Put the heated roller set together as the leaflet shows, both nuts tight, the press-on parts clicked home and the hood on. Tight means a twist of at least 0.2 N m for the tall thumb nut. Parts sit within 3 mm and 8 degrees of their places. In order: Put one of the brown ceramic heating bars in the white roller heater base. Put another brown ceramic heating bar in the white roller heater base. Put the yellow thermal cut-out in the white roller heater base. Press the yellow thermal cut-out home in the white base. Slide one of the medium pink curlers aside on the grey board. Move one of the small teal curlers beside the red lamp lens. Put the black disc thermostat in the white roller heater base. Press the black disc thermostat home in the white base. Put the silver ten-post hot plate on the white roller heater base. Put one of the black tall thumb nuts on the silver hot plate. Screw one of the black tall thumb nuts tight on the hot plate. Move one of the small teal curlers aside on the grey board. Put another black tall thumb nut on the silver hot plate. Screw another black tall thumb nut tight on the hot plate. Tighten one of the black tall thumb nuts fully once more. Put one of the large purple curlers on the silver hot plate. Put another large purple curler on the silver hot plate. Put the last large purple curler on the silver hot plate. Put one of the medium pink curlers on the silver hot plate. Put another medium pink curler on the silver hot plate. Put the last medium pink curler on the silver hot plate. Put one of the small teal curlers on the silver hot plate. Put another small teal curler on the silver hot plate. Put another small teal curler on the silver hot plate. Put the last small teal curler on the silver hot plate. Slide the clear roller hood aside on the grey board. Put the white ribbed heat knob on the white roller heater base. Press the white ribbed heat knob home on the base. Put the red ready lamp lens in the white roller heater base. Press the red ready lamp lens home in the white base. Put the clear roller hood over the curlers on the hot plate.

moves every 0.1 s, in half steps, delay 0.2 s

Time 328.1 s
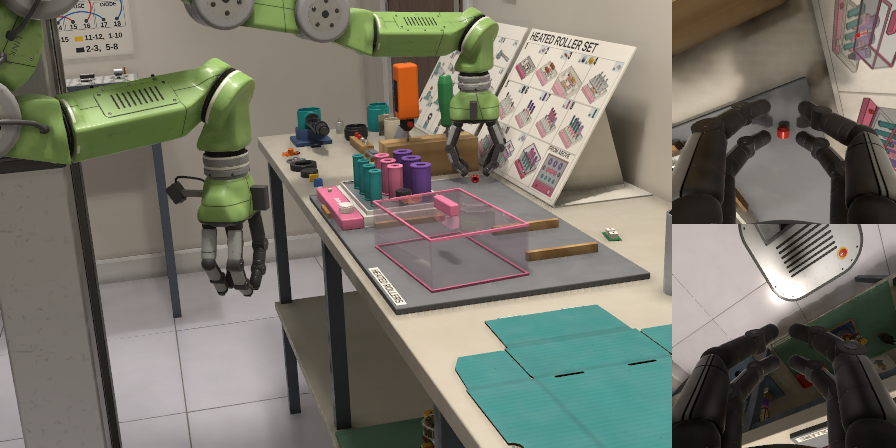C517 R463612541500600500530500595009t518488647i518512646m482512646r482487647e400544497 L562612682501600503599500483026t518521647i518479647m482479647r482521647e491533653

L498500501
L498504501
L499508498
L499512498
L497512500t500499500i500502500m500502500r500499500
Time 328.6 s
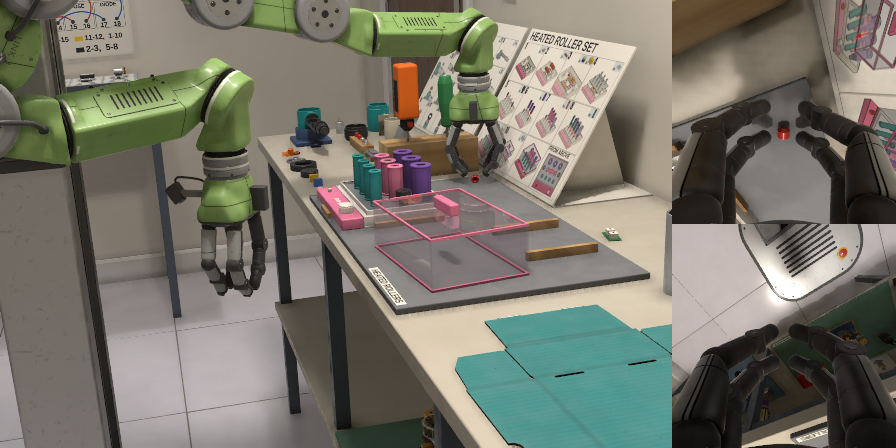C517 R463612541500600500530500595009t518488647i518512646m482512646r482487647e400544497 L562613682501600504599500484026t518521647i518479647m482479647r482521647e491533653

L497508500
L499504498499498498500
L499502498
L497502500500500500500
Lt500498500i500502500m500503500r500497500
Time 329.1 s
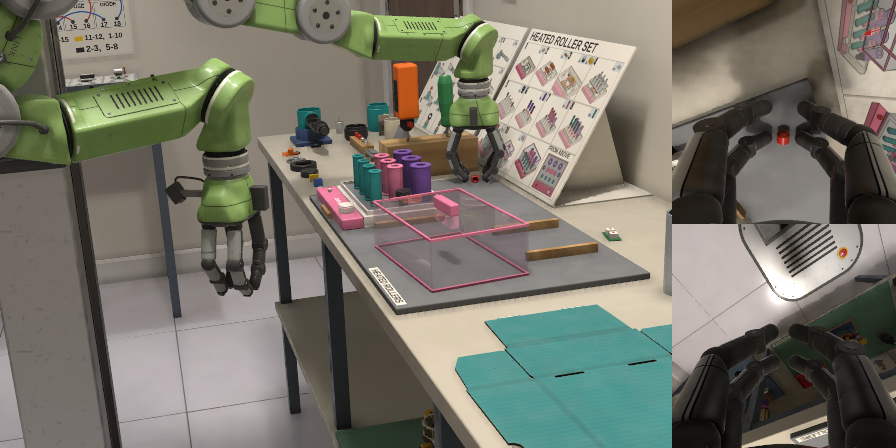C517 R463612541500600500530500595009t518488647i518512646m482512646r482487647e400544497 L562615682501600503599499484023t518520647i518481647m482480647r482520647e491534653

Lt500495500i500506500m500506500r500494500
Lt500495500
Lt500495500i500505500m500507500r500494500
Lt500498499i500504498m500506498r500496498
Lt500492497i500513495m500515494r500487495
Lt500486494i500520491m500524490r500480491
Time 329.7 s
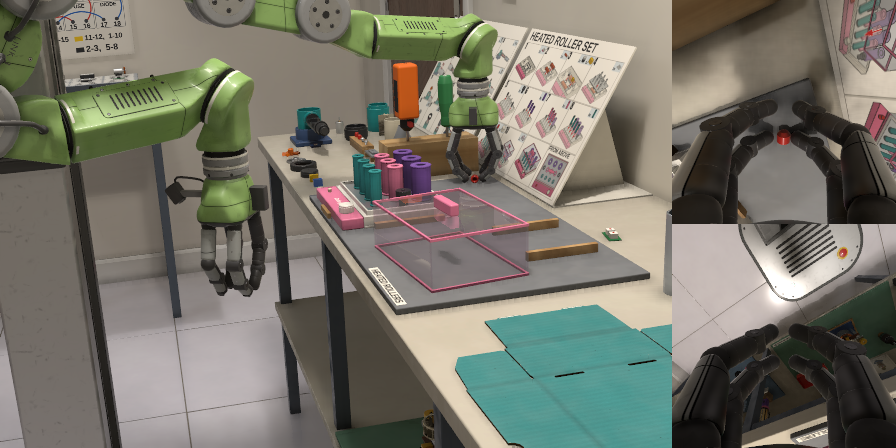C517 R463612541500600500530500595009t518488647i518512646m482512646r482487647e400544497 L562615682501600503599500484011t518514647i518487647m482482648r482514647e492533653

Lt500486494i500520491m500524490r500478490
Lt500492496i500511494m500521491r500482491
Lt500505503i500491504m500502501r500502502
Li500490504m500503501r500503502
Lt500505502
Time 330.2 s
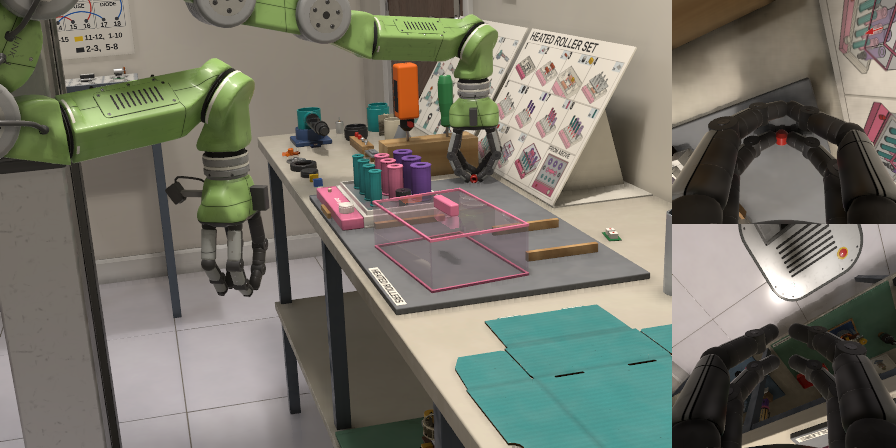C517 R463612541500600500530500595009t518488647i518512646m482512646r482487647e400544497 L562615682501600503599500484000t518508644i518496643m482486646r482510645e492534653

Li500496501m500504500r500501500
hold
Lt500499500m500504499
L498498501i500501500r500498500
L497494500503500500500m500505498r500498499
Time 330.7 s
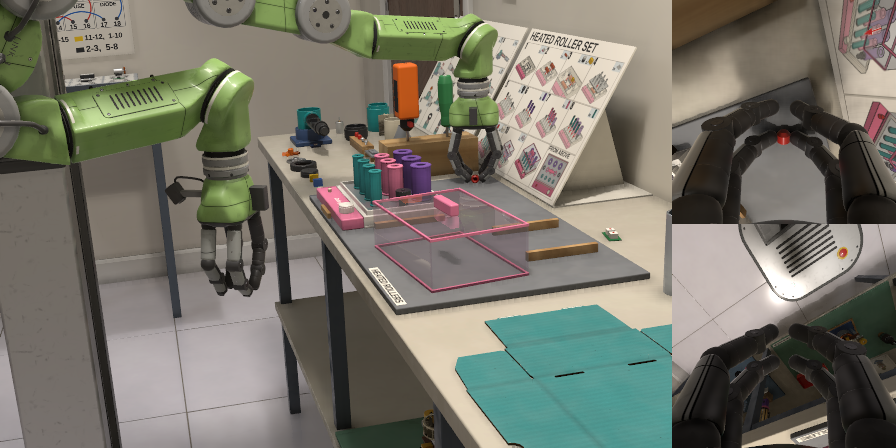C517 R463612541500600500530500595009t518488647i518512646m482512646r482487647e400544497 L562615682501600503599500484010t518513647i518487647m482486647r482514647e492533653

L498488497515500497500r500497499
L498486494528500495500e473524463
Re495506506 L497488492535502494500r500496499e472524458
Re495510506 L497490492535502494500r500495498
Re495512506 L496496491535502494500
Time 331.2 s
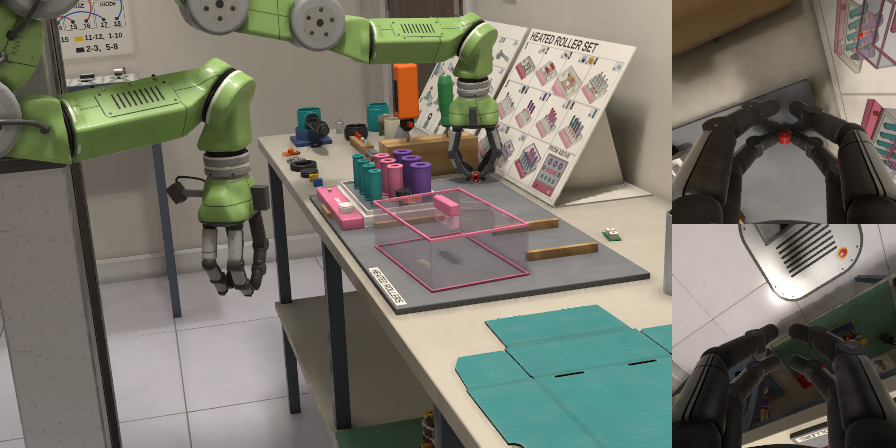C517 R463612541500600500530500595009t518488647i518512646m482512646r482487647e400543497 L562612682503598517599500484008t518512647i518488647m482488647r482515647e487538646

Re496510505 L498496494537502493500r500494498
Re496510505 L498498494537502493500
Re496510505 L497498492537500493500
Re496510505 L496498491535502494500r500494498
Re496510505 L496498491535502494500
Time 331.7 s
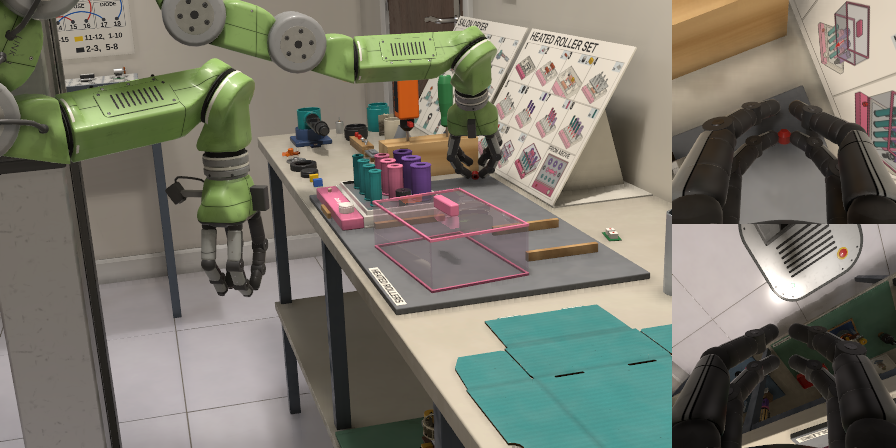C517 R463612541500600500530500595009t518488647i518512646m482512646r482487647e400544498 L562611681509587549598500482008t518512647i518488647m482487647r482514647e480545637

Re496510505 L497498492536502492500r500494498
Re496510505 L495500494536502492500m500505498r500494498
Re496510505 L495502494537502493500
Re496510505 L497500492537502493500r500494498
Re496510505 L497502492536500492500r500493498
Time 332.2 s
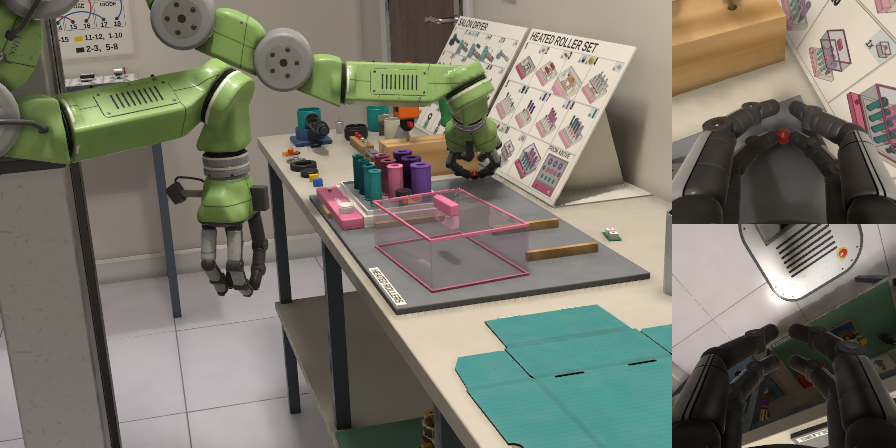C517 R463612541500600500530500595009t518488647i518512646m482512646r482487647e400544498 L561610680515568572598500480008t518512647i518488647m482487647r482513647e477550631

Re496510505 L497504492536500492500m500506498
Re496510505 L497504492536502492500
Re496510505 L495504494534502493500
Re496510505 L496504495521502495500r500493497
Re496510505 L499504498
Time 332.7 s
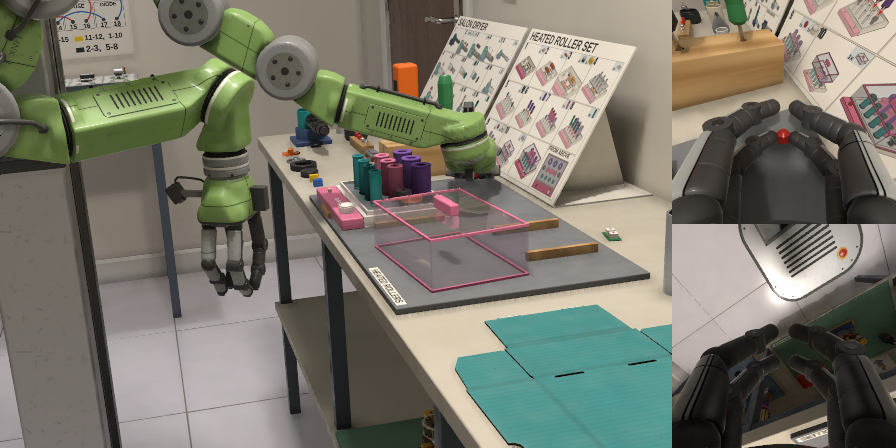C517 R463612541500600500530500595009t518488647i518512646m482512646r482487647e400544497 L561610678520535591598500479008t518512647i518488647m482487647r482513647e482552625

Re496510505 L496504501m500507498
Re496510505 L497502502
Re496510505 Lm500508497
Re496510505
Re496510505 L497500500
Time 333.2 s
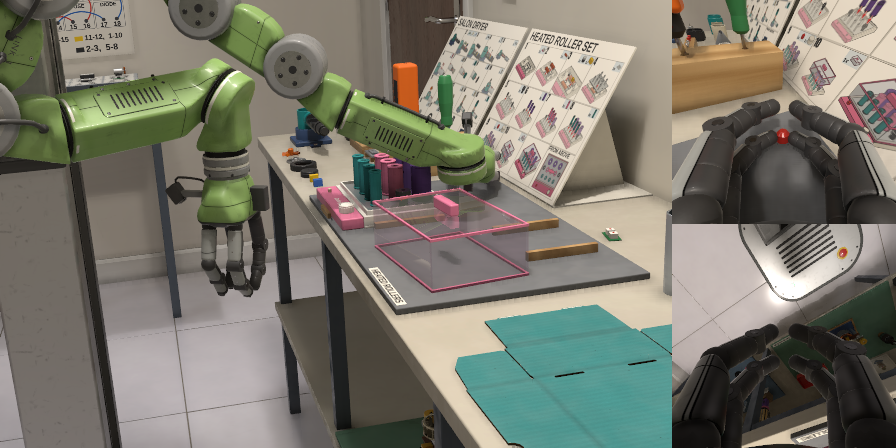C517 R463612541500600500530500595009t518488647i518512646m482512646r482487647e400544498 L561611678521529593598499478008t518512647i518488647m482486647r482512647e483551624

Re496510505 Lm500508497
Re496510505
Re496510505 Lm500509497
Re496510505
Re496510505 Lm500509496
Lt500502500i500498500m500507497r500495498
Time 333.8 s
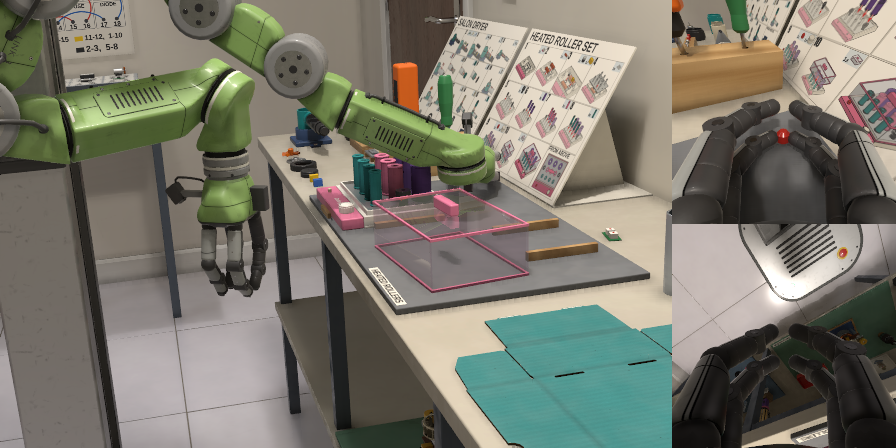C517 R463612541500600500530500595009t518488647i518512646m482512646r482487647e400544498 L561611678521530593598499478008t518512647i518488647m482487647r482512647e483551624

Lt500508500i500492500m500500497r500502498
Lt500509500i500491500m500497497r500504498
Lm500496498r500505498
Lm500495499r500505499
Lm500494502r500504501
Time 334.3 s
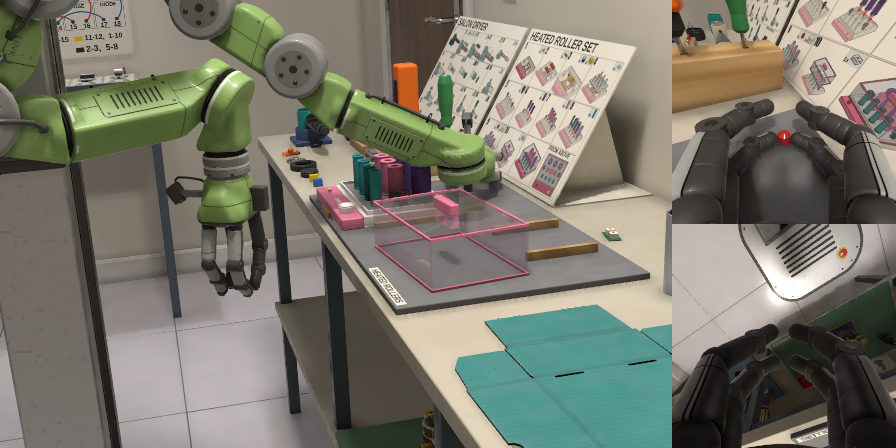C517 R463612541500600500530500595009t518488647i518512646m482512646r482487647e400544498 L561611678521530593598499478024t518520647i518480647m482485644r482516645e483551624

Lr500503502
Lm500497502
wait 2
L500494503488502504500
L499490506476504508500
L499486506470504507500
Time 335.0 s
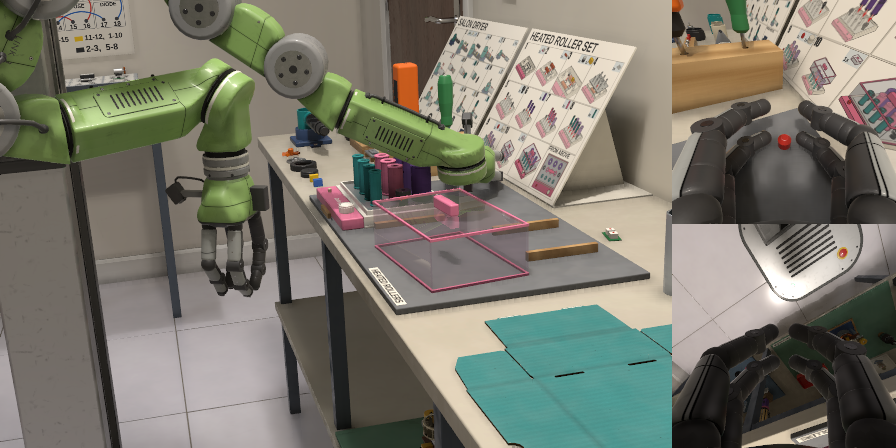C517 R463612541500600500530500595009t518488647i518512646m482512646r482487647e400544498 L561611678521530593598499478026t518521647i518479647m482479646r482521646e483551624

L499488506470504507500
L499490506470504507500
L501490504471504508500
L502494506473506507500
L502498506471506508500
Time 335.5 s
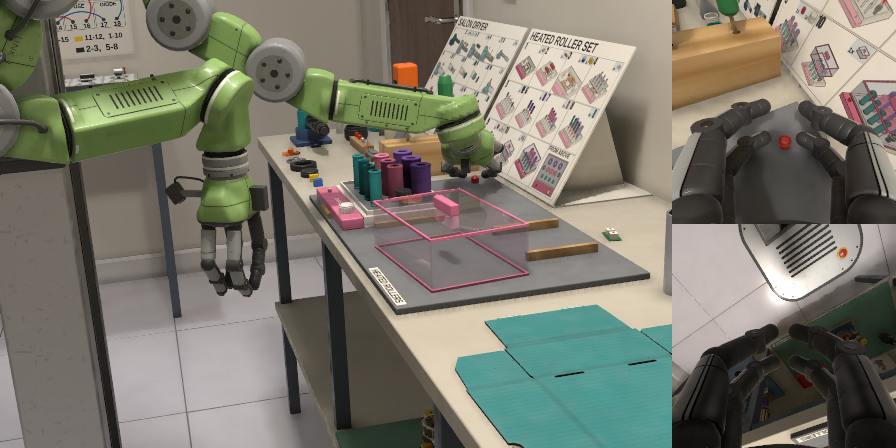C517 R463612541500600500530500595009t518488647i518512646m482512646r482487647e400544497 L561610678521554581597500475026t518521647i518479647m482479646r482521646e474553628

L499498506471504508500
L501496504473504507500
L500498503482502506500
hold
hold
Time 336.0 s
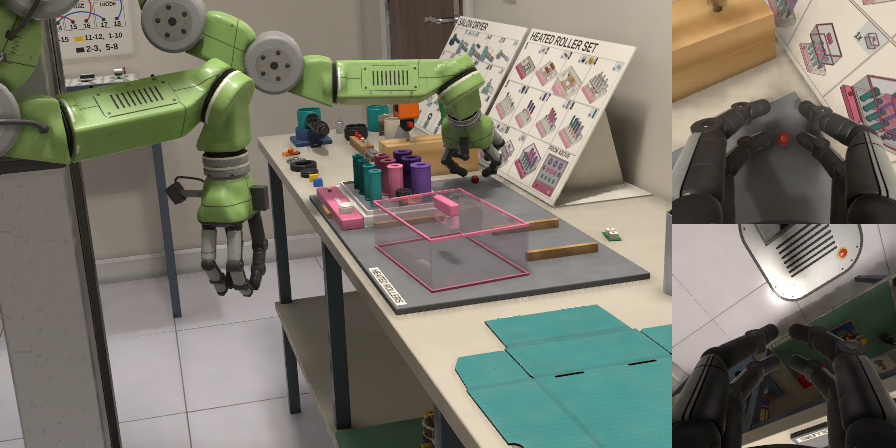C517 R463612541500600500530500595009t518488647i518512646m482512646r482487647e400544497 L562610679520575564595500470026t518521647i518479647m482479646r482521646e473550633

hold
L498504501t500498499i500503499m500502499r500498499
L498510501t500494498i500509497m500508498r500492498
L497512500t500498500i500503500m500502500r500498500
L499512498t500495499i500507498m500507498r500493498
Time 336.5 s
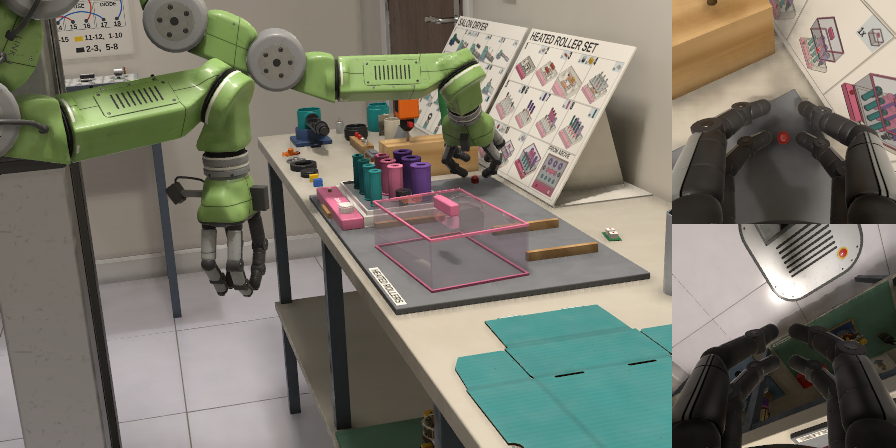C517 R463612541500600500530500595009t518488647i518512646m482512646r482487647e400544497 L562610679519577561595500470024t518520646i518480646m482480646r482520646e474549633

Lt500502501i500496501m500497501r500503501
Li500496501
Lr500505502
Lr500504502
Lm500498501r500504501
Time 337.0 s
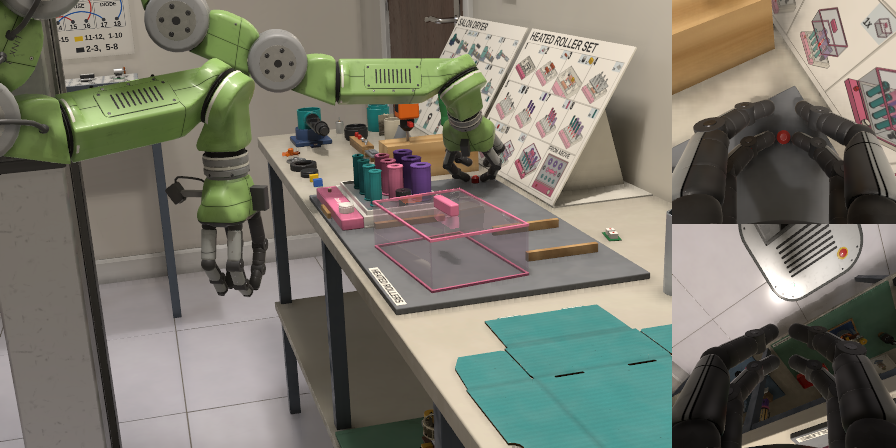C517 R463612541500600500530500595009t518488647i518512646m482512646r482487647e400544497 L562612679519577561595500470021t518518646i518482646m482482646r482517646e474550633

Lr500504501
hold
L500502503r500504501
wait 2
Lt500498500i500502500m500502500r500500501
Lt500495500i500504500m500504500r500496500
Li500504500
Lt500495500i500504500m500505500r500495500
Li500504500m500504500r500495500
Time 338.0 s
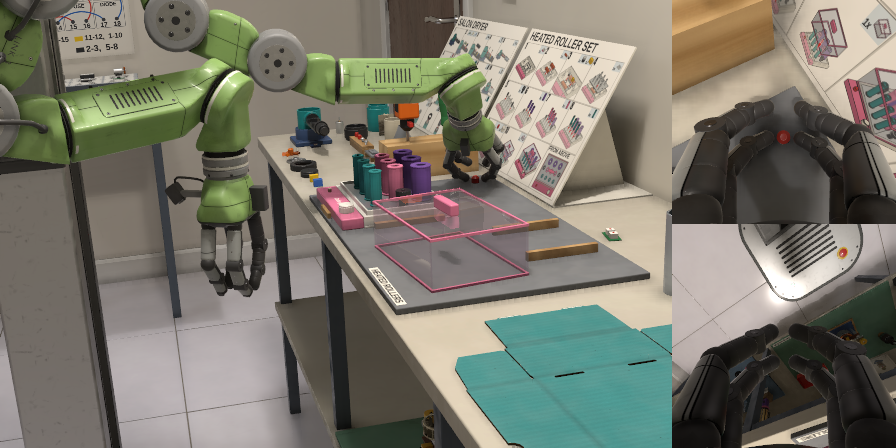C517 R463612541500600500530500595009t518488647i518512646m482512646r482487647e400544497 L562612679519577561595500470015t518515646i518484646m482483646r482518647e475550633

Lr500495500
Lt500496498i500507497m500507497r500492497
L497504502t500491496i500513494m500514494r500485494
Lt500489495i500515493m500516493r500482492
Lt500493497i500510496m500514494r500484493
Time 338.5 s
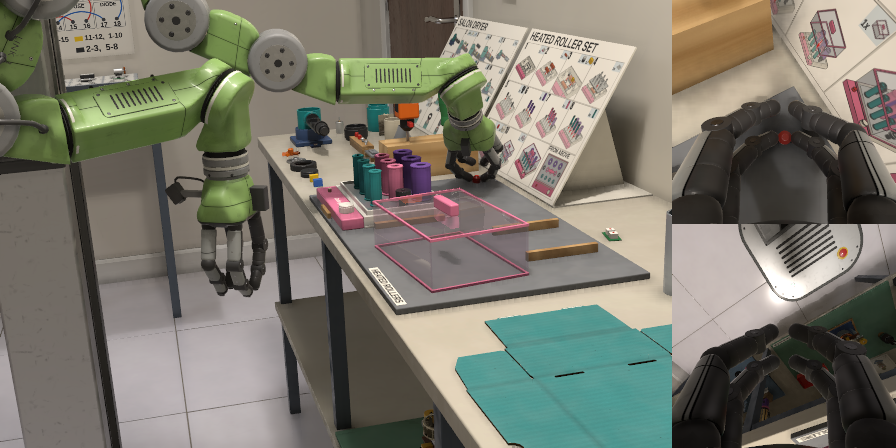C517 R463612541500600500530500595009t518488647i518512646m482512646r482487647e400544497 L562612679519577561595500470000t518508645i518493644m482488645r482515646e475550633

Lt500498499i500503499m500509496r500488495
Lt500506503i500493504m500499502r500497501
hold
Lr500496501
hold
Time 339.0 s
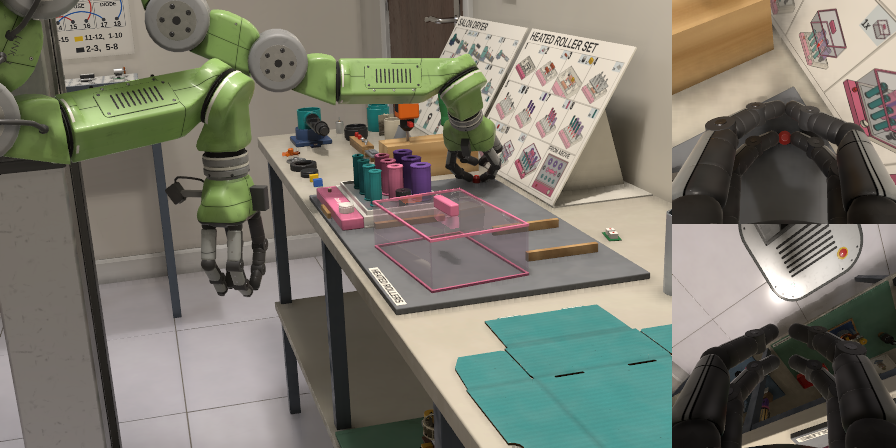C517 R463612541500600500530500595009t518488647i518512646m482512646r482487647e400544497 L562612679519577561595500470005t518511646i518490646m482487647r482515647e475550633

Li500499500r500496499
L497502502r500495499
L497498502
L497494502m500502499
L497490502r500495498
L498492501m500504498r500495498
hold
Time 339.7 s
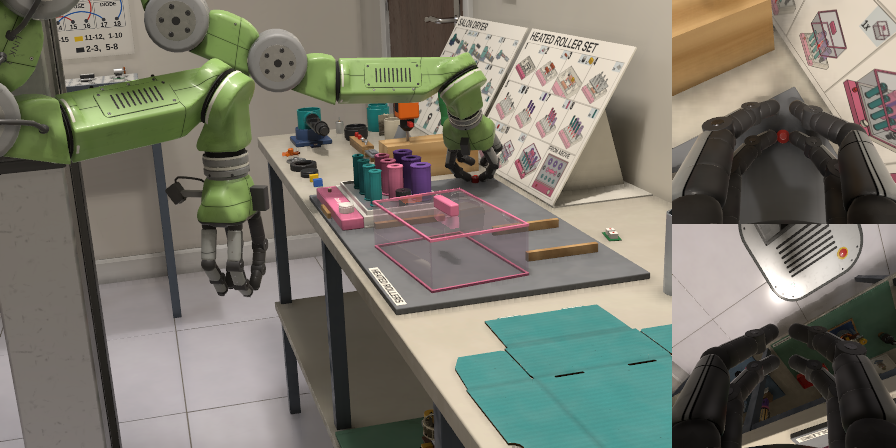C517 R463612541500600500530500595009t518488647i518512646m482512646r482487647e400544497 L562612679519577561595500470008t518512647i518488647m482485648r482513648e474550633

Lm500505498r500495498
hold
Lm500506498
hold
L497496500m500507498r500495498
L494486499500502500500m500507497r500495497
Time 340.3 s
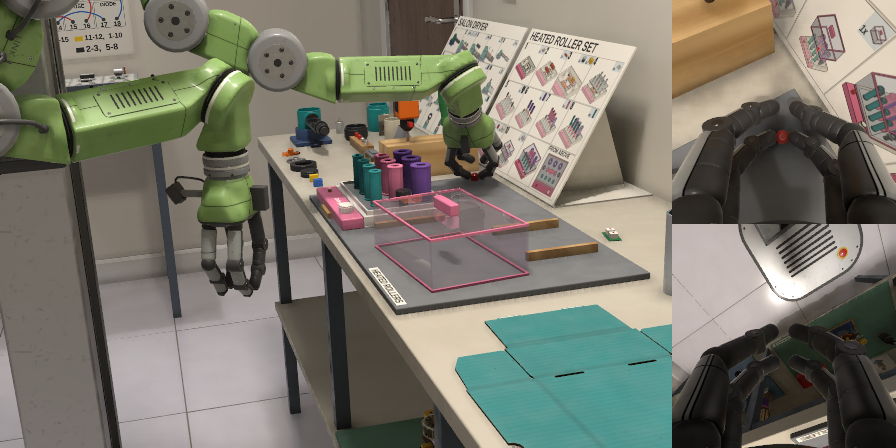C517 R463612541500600500530500595009t518488647i518512646m482512646r482487647e400544497 L562611679519577561595500470008t518512647i518488647m482485647r482513647e474550633

L486474501500504500500m500508497
L463464507500506500500
L439462514500506500500
L422464519502506499500
L416470516500506500500m500508497
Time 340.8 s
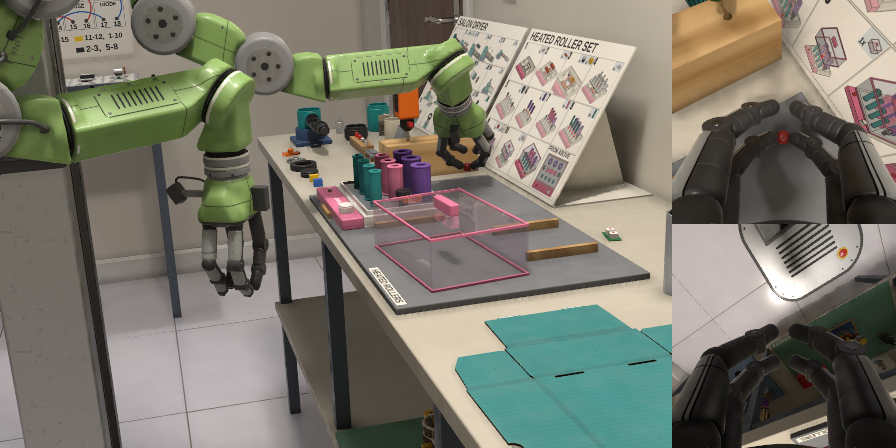C517 R463612541500600500530500595009t518488647i518512646m482512646r482487647e400544497 L557605680521577560594500467008t518512647i518488647m482486647r482513646e469551633

L412476511500506500500r500493498
L411482507501506502500
L411488500501506502500m500508497
L412492494501506502500
L411494490501506502500m500509497r500492497
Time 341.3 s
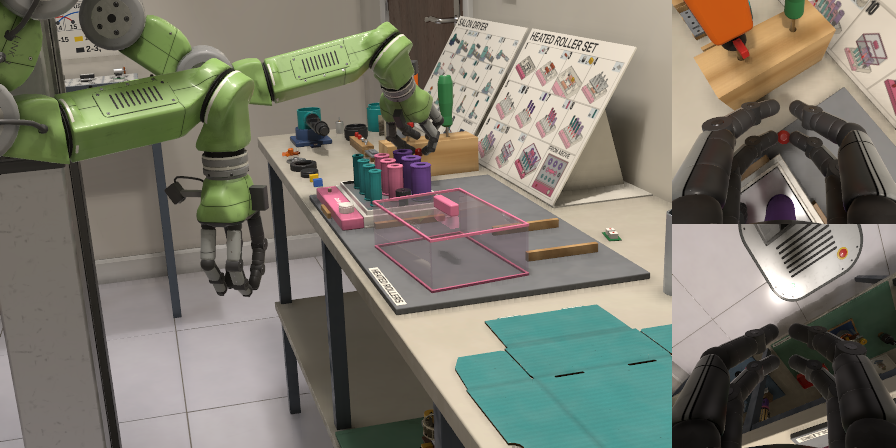C517 R463612541500600500530500595009t518488647i518512646m482512646r482487647e400544498 L534598683526577559592499460008t518512647i518488647m482487647r482514647e444554632

L410494488500506500500
L410494488500506500500
L412494484501508502500r500491497
Re500498500 L417498474501508502500e409498479
Re500496500 L423506462501506502500m500509497e413510486
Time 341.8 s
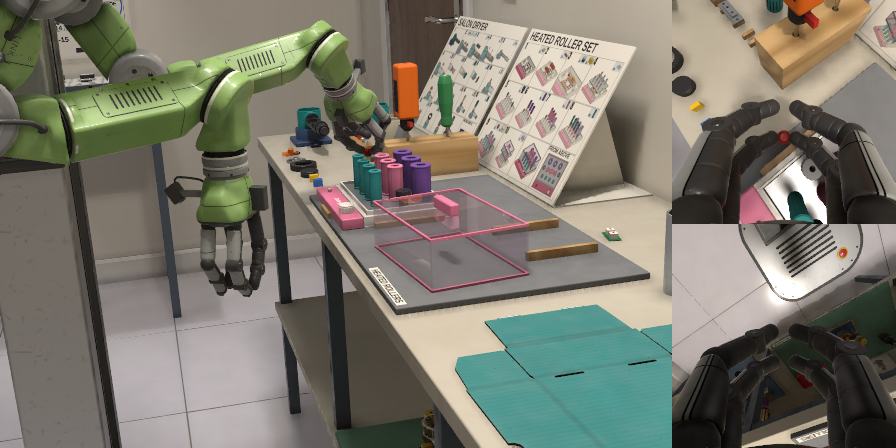C517 R463612541500600500530500595009t518488647i518512646m482512646r482487647e400544497 L507595679531576557588499453008t518512647i518488647m482487647r482514647e413553625

Re500496500 L437516450501506502500e422514502
Re500496500 L454526439500506500500r500490497e435516520
Re500496500 L478534442500504500500e462520532
Re500496500 L496538454498504501500m500510497e489522533
L507532468498504501500r500490496e502516523
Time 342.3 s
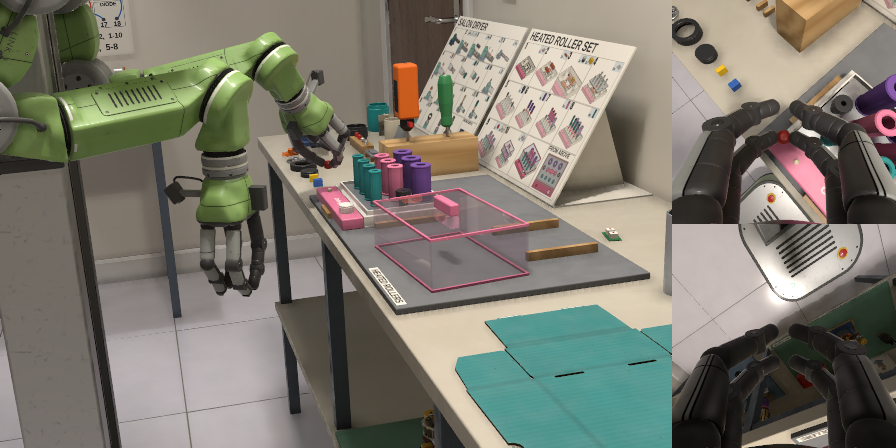C517 R463612541500600500530500595009t518488647i518512646m482512646r482487647e400543498 L492600665534576555585499448008t518512647i518488647m482487647r482513647e394556627

Re500510500 L506520478e503504508
hold
Lr500490496
Lm500511496
Lr500489496
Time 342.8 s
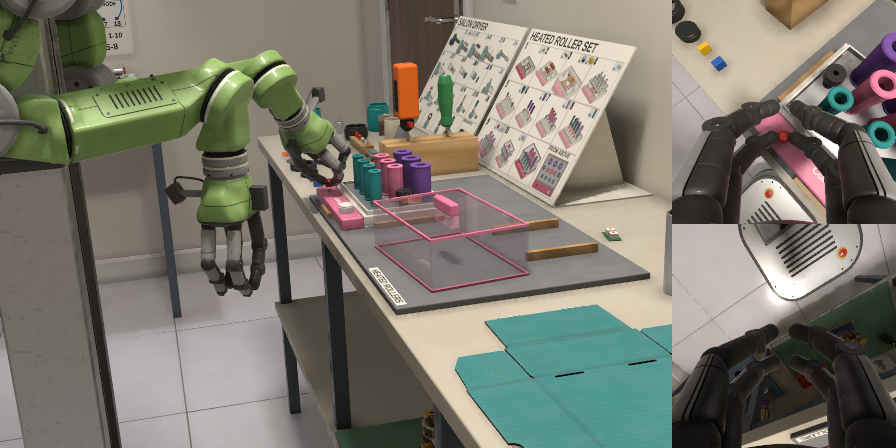C517 R463612541500600500530500595009t518488647i518512646m482512646r482487647e400544497 L493604660535576554584499446008t518512647i518488647m482487647r482513647e395558630

L502502499
Lm500511495
L502502499501500502500r500489495
L502502496
L504504495m500511495
L503506498
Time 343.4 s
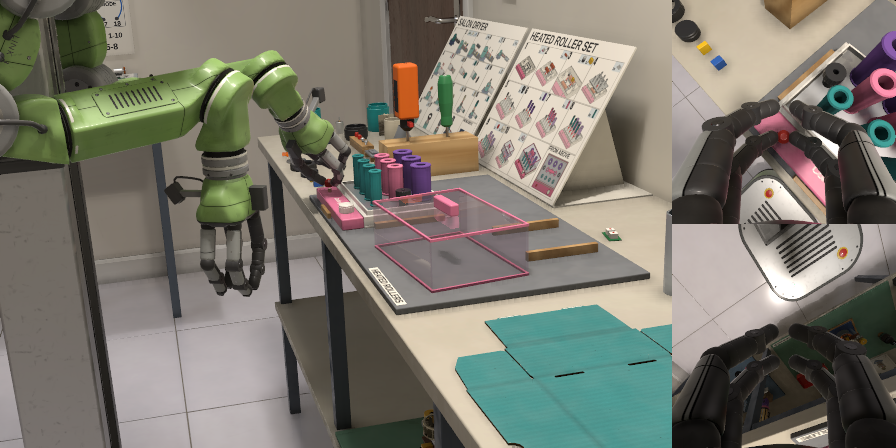C517 R463612541500600500530500595009t518488647i518512646m482512646r482487647e400544497 L493605660535576554584500446008t518512647i518488647m482487647r482513647e395558631

L502508499m500512495
L500508500
L500508500r500488496
L500510500
L501508502
